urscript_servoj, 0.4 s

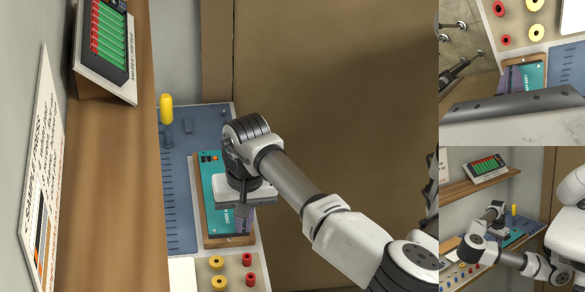R joints -45 113 80 124 66 85 -160, 591 -144 42, 0 0 -100, 98 -19 0, 5. Torso joints 477. Camera 899 635 1021, -23 -69 -68, -95 32 0
servoj([-0.7784, 1.9675, 1.3930, 2.1653, 1.1466, 1.4862, -2.7888])
rq_move(243)
set_torso([0.477])

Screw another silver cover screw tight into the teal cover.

servoj([-0.7653, 1.9037, 1.3658, 2.1662, 1.1830, 1.5435, -2.4812])
rq_move(255)
set_torso([0.478])
